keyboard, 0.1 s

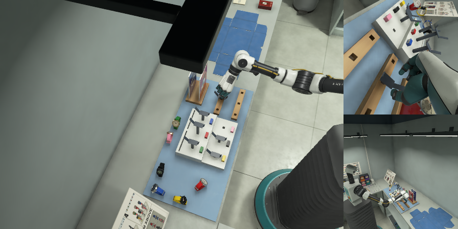R 190 1306 867, -32 94 13, -35 1 -94, 23, tips 16 20 124, 15 73 125, 6 44 74, -10 41 66, -21 39 59. Base. Camera 1397, -6 87 49, 100 7 0

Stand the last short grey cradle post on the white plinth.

> f9
